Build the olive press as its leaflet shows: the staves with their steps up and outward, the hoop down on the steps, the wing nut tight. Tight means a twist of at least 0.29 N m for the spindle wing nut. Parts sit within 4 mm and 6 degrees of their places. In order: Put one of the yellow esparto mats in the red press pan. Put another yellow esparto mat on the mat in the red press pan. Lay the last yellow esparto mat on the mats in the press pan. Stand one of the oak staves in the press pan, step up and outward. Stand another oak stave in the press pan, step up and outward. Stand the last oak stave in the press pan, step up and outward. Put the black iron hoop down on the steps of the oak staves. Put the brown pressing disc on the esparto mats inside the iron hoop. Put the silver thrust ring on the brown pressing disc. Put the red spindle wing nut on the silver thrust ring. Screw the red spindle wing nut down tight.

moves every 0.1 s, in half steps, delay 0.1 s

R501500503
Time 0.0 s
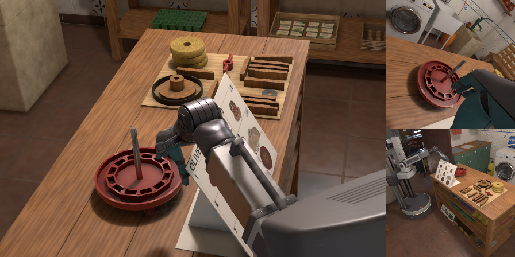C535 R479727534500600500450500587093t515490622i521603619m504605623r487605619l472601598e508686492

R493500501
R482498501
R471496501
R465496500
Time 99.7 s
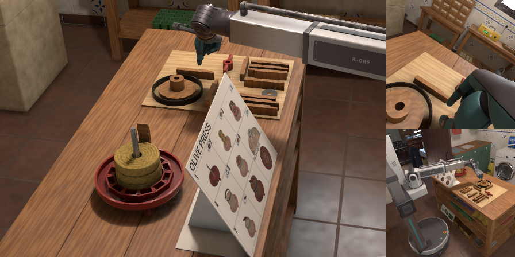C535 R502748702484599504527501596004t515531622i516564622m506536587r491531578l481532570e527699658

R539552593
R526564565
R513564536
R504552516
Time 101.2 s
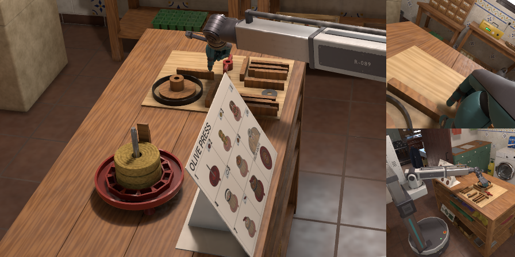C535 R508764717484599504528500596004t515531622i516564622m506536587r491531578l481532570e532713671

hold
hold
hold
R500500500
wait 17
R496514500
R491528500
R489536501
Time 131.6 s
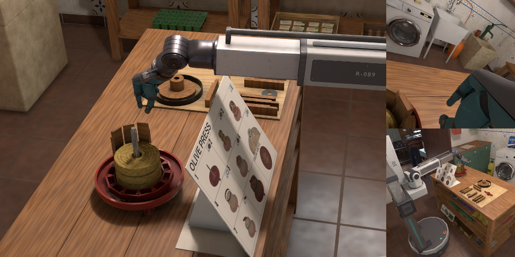C535 R462736617490599493441500581004t515532622i515565623m506536587r491531578l482532570e512689598

R586514595508528486500
R589514593508528486500
R592516589508528485500
R596516584506530485500
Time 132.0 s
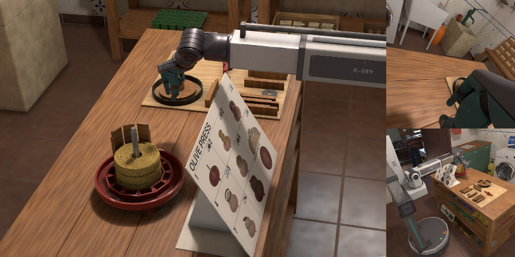C535 R481739637499600500458500591004t515532622i515565623m506536587r491531578l482532570e522691609

R599514581506530485500
R600514580505528484500
R599514578505528484500
R601514577503528485500
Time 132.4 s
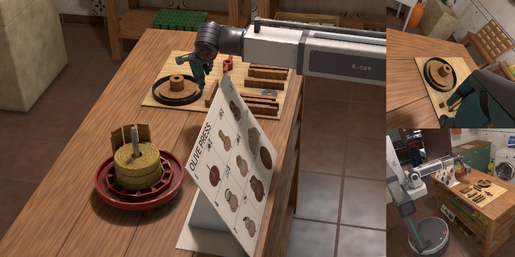C535 R503742654509600502478500597004t515532622i515565623m506536587r491531578l482532570e533693620

R601514577503528485500
R602514579502530483500
R602514579500530484500
R600514580500528484500
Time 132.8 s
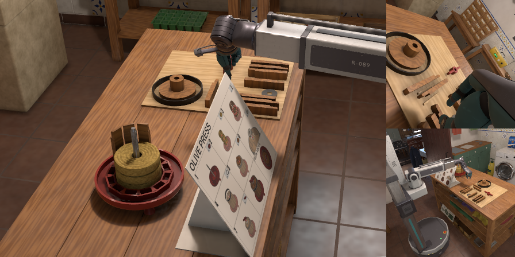C535 R525745670519598500499500600004t515532622i515565623m506536587r491531578l482532570e543696633

R599516578500528484500
R599518578500528484500
R597528574499524485500
R590544569498520488500
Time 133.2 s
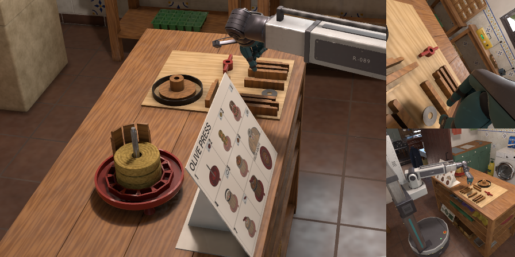C535 R547748686529596494519500598004t515532622i515565623m506536587r491531578l482532570e552700649

R567560552500514491500
R541566534
R519558517501502497500
R506542506
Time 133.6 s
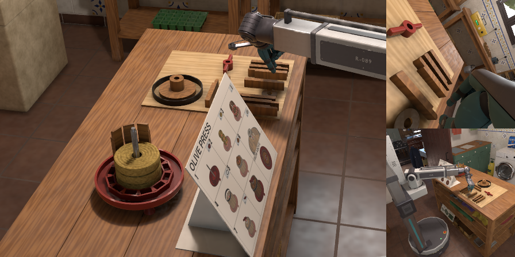C535 R560760696533594491527500596004t515532622i515565623m506536587r491531578l482532570e558711657

R498522501
R498506501
hold
hold
hold
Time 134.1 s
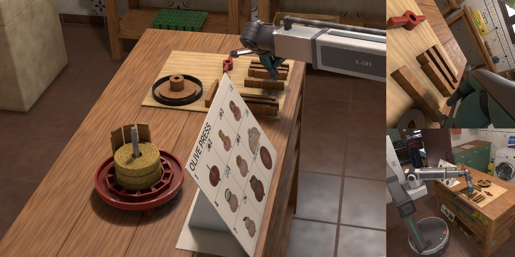C535 R560764696533594491527500596004t515532622i515565623m506536587r491531578l482532570e558713657

hold
R497500499
R496502497
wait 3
R502516499
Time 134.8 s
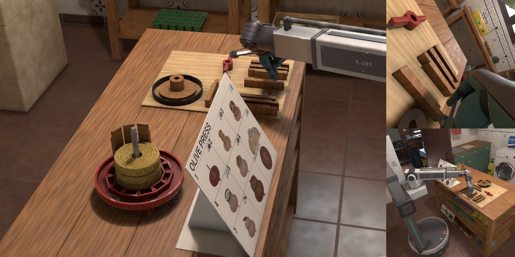C535 R560765696533594491527500596004t515532622i515565623m506536587r491531578l482532570e558713656

R504532500
R508538498
R508536498t500503500i500498500
R510534497t500506500
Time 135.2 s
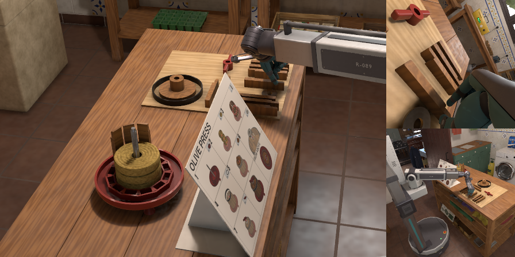C535 R561771696533594491527500596004t515532622i515565623m506536587r491531578l482532570e559719656

R508528498t500505498i500496499m500500499r500500499
R504516498t500508497i501492498m500498496r500499496l501499497
Ri501492498l502499496
Rt501506498m500498496r500499496
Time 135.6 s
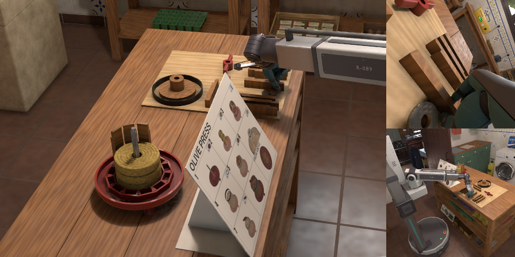C535 R563776695533594491527500596000t515536621i516561622m506535585r492531576l482532568e560722656

Ri501495499m500498496r500499496l502499496
Rt501504499i500498500m500498496r500499496l501499496
Ri500497500m500499496r500499496
Rm500499496r500499496l500500498
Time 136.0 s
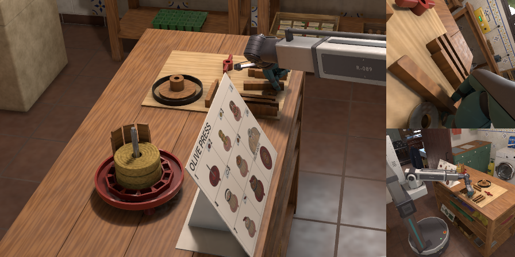C535 R563776695533594491527500596000t515537621i516560622m506533580r492529572l483530563e560722656

Rt501506499i501494499r500499496
Rt501507498m500500497l500501499
hold
R498500501t501508498m500500498r500500497l501501499
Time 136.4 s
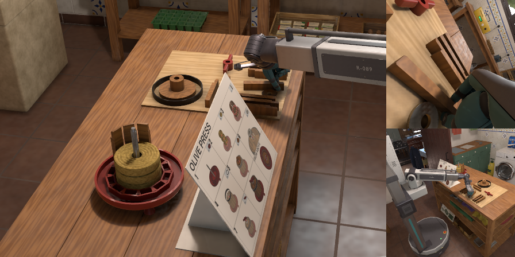C535 R563775695533594491527500596000t515537622i516559622m507532576r492528569l483531561e560722656

R496494502m500500498
R492486502
R489474504501502502500i501494499m500500498r500501498
R482460505502502504500
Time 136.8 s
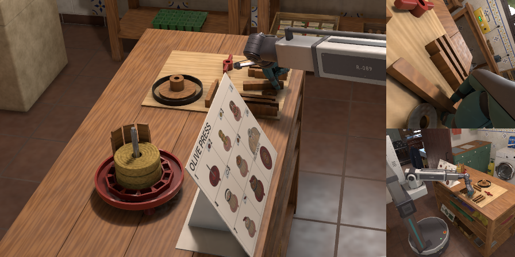C535 R562773695533594491527500596000t515537622i516559622m507533574r492529567l483531559e559720656

R474440507505500513500
R470426507506500524500t502508497r499500497
R468416508506500528500
R467414511509500529500
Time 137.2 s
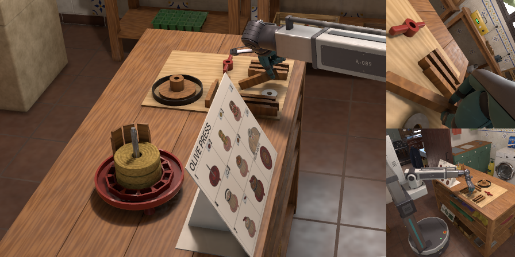C535 R556760697521598494528500596000t515538622i517558622m507532573r492529567l483531559e560706655

R469420510509500529500
R473430508507500526500
R479446507504500516500
R485464506502500508500
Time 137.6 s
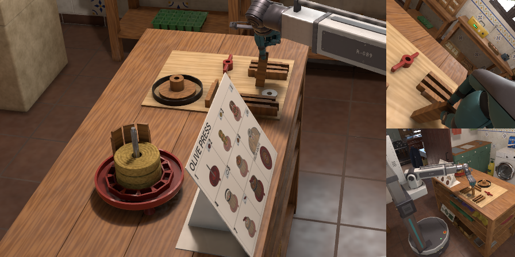C535 R550744699502600499528500596000t516538622i517558622m507532573r492529566l483531559e563693655

R490484503
hold
R498500501
hold
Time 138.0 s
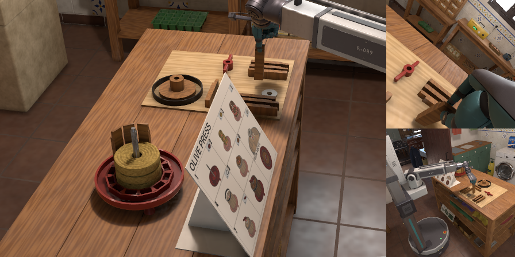C535 R548741699500600500528500596000t516538622i517559622m507532573r492529566l483531559e562692655

R497500499t501509497l501500500
R486496487t501509496i500493498m500500499r500500497l500500499
R472488474500498500500m500500498
R453480455500494500500i501492498r500500497
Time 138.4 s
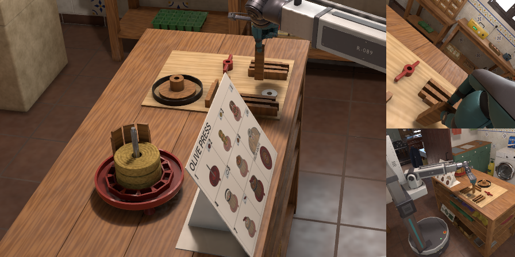C535 R546740698500600500528500596000t516538622i516559622m507532572r492529565l483531558e560691652

R438474440500490500500m500500498l501500500
R421468427500484500500t501508497
R412464418500476500500
R409462413500470500500
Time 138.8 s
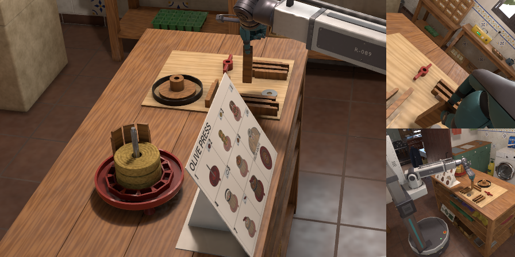C535 R533734684500600501518499598000t516538621i516558622m507533570r492529564l483531557e550686640

R408462411498464501500
R407462412497462499500
R407462412497462499500
R407460412498464501500
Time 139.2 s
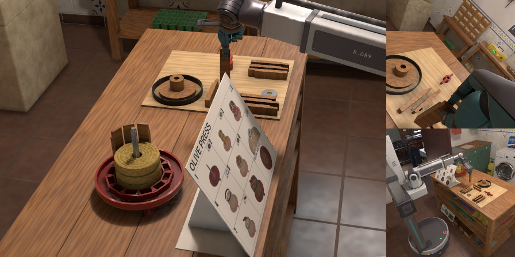C535 R513725665501600501493500600000t516538621i516558622m507532570r492529564l483531557e539679625

R408462411498464501500
R409462413498462501500
R407462414498462501500
R407460414498462501500
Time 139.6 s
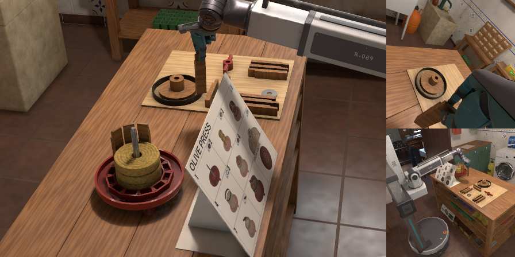C535 R494717646501600500467500594000t516538621i516558622m507532570r492529564l483531557e528671612

R407462412498462501500
R407462414500462500500
R407460414498464501500
R407460414498464501500
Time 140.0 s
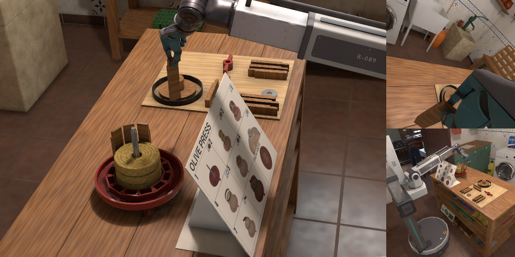C535 R475709627502600501443500582000t516538621i516558622m507532570r492529564l483531557e515664600

R407462412499462503500
R407462412499462503500
R407462414498462501500
R407462414498462501500
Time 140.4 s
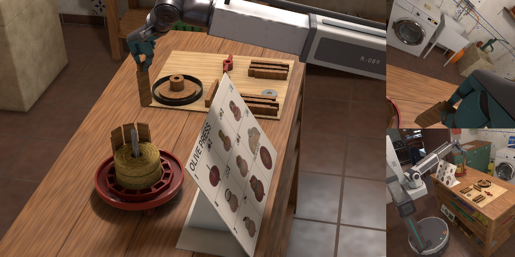C535 R456701608502600502423500564000t516538621i516558622m507532570r492529564l483531557e501657589

R407468414498462501500
R411496416498464501500
R419532426499466503500
R444578448499468503500
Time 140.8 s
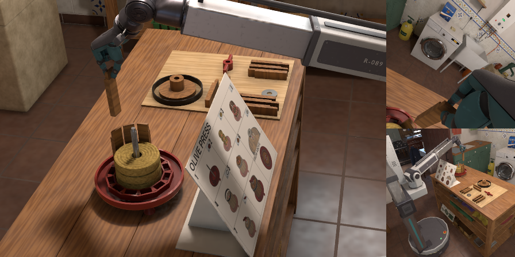C535 R437697589502600502409501542000t516538621i516558622m507533570r492529564l483531557e486655579

R471610477498474501500
R490616494498484501500
R499606503498492501500
R502582504
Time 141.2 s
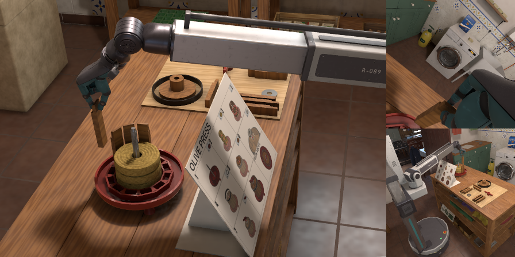C535 R431719584501600502404501527000t516538621i516558622m507533570r492529564l483531557e483675579

R502560504
R500542504
R500532504
R502516504
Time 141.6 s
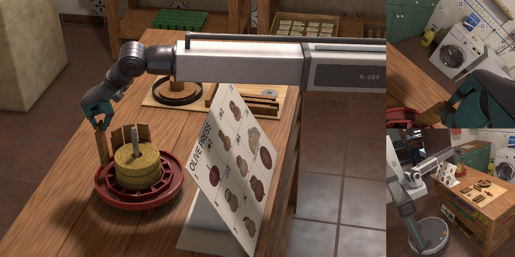C535 R431731584501600502403501526000t516538621i516558622m507533570r492529564l483531557e483684580

R501506502
hold
hold
hold
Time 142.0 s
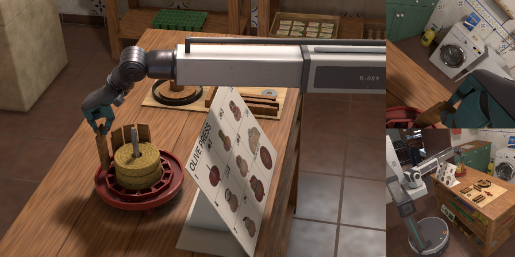C535 R431733584501600502403501526000t516538621i516558622m507533570r492529564l483531557e484685579

hold
R502498504
R503498505
hold
hold
